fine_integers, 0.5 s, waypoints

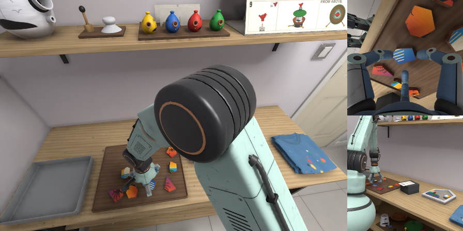R 318 279 44, 0 0 -100, 99 17 0, 56, tips 0 -36 137, 31 18 137, -31 18 137. Base. Head -8 45. Camera 54 199 717, 70 -10 -71, -14 -99 0
31834,27926,4424,-20206,-24023,43,5569,0,-3606,13740,3121,1776,13719,-3086,1766,13713,0,0,0,-1390,7862

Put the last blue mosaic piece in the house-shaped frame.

31701,27880,1223,-20101,-24111,43,5514,0,-3603,13748,3132,1776,13727,-3117,1773,13722,-6,-4,0,-1395,7862
